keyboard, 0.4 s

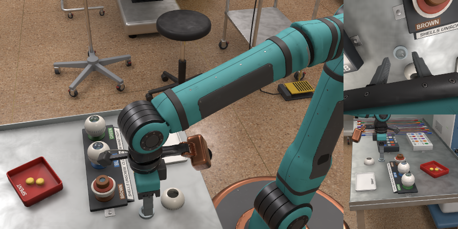R -49 749 606, 0 100 0, -20 0 98, 49. Camera 1655, 1 63 78, 100 -1 0

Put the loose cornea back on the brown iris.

> f24
